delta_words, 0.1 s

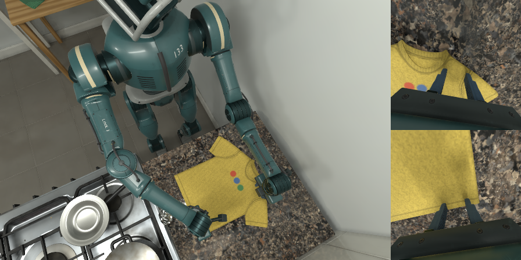R 26 954 -36, 0 100 -1, 41 -1 -91, 42. L 291 956 84, 1 100 -1, 41 -2 -91, 42. Base. Camera 1124, 2 94 35, 100 -2 0

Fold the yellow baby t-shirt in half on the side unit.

R down 2 L down 3 B500500500
